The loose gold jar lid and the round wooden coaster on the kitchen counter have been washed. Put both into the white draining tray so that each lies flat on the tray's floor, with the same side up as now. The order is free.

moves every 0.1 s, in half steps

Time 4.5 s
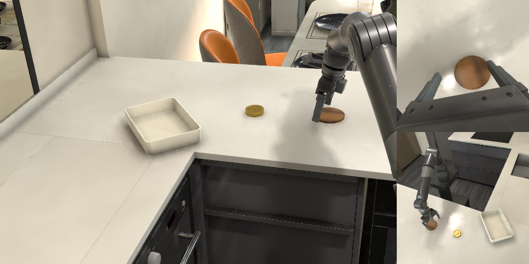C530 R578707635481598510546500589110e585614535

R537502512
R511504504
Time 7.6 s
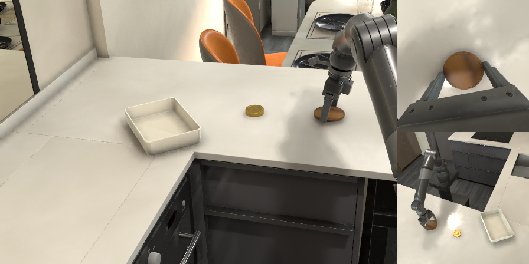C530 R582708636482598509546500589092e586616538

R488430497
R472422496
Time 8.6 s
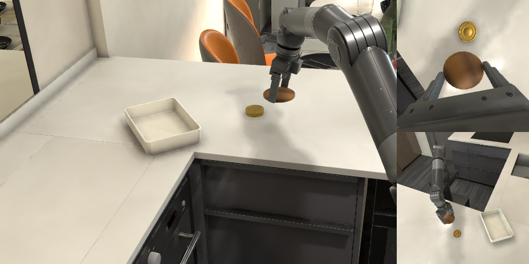C530 R541688630482598510546500589092e573612528

R393498486
R395500485
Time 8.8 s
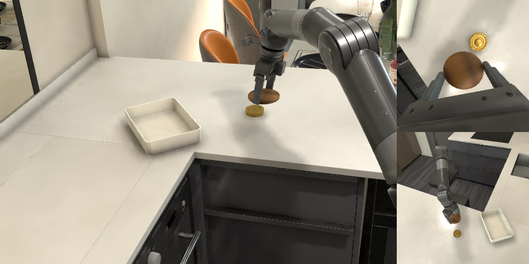C530 R529688629482598510546500589092e568613528

R394500483
R392500485
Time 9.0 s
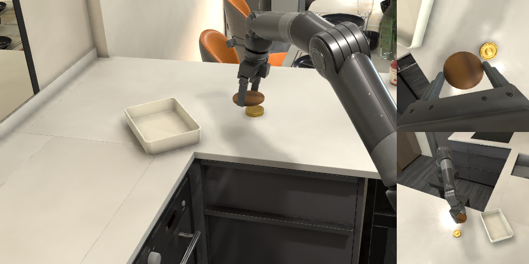C530 R518688627481598510546500589092e564615528

R393500486
R393500486e447536503
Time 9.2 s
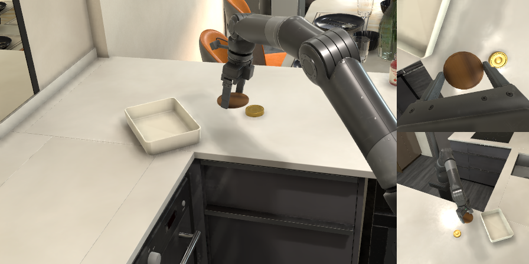C530 R506688625481598510546500589092e559619528

R393500486
R392500485
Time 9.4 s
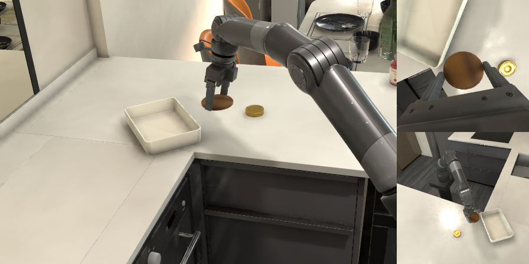C530 R495688623482598510546500589092e553623529

R395498485
R395500485
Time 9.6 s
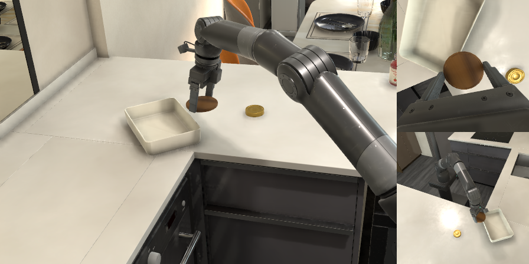C530 R483688622482598510546500589092e548628530

R393504486
R396512487
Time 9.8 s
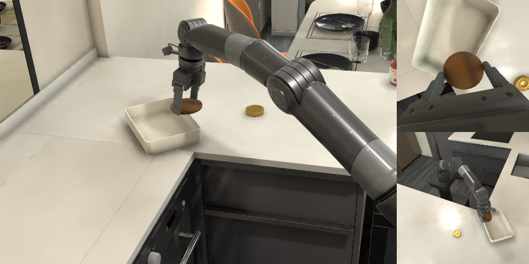C530 R472688620482598510546500589092e542636532

R403532486502500503500
R419554489504500505500
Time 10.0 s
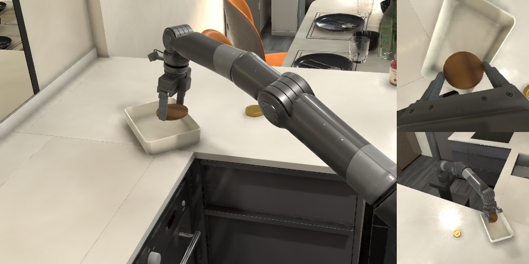C530 R462693618481598511546499589092e538646535

R450566493
R480568497497500500500
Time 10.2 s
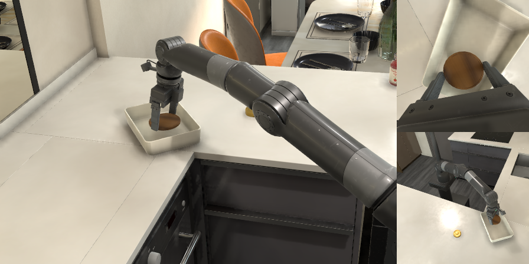C530 R458700618480597511546499589092e535651535

R497552500
R501536502499500498500
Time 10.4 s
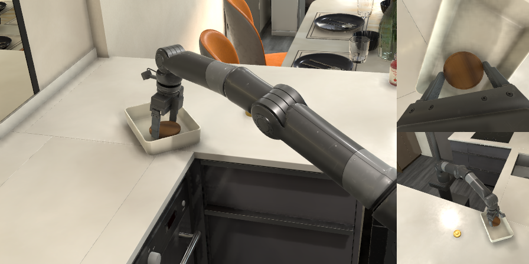C530 R458705618481598510546500589092e534653536

R499514498
hold
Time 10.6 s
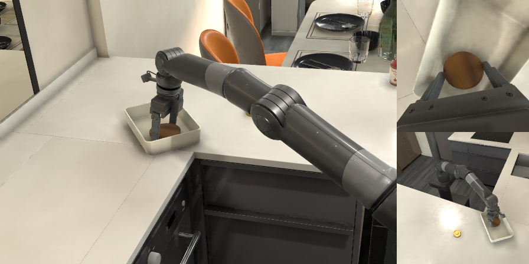C530 R457707618481598510546500589092e534653536

hold
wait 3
R502500499
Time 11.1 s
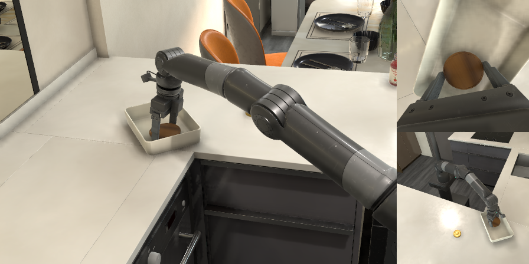C530 R457707618481598510546500589092e534653536

R502506499499500498500
R500510497
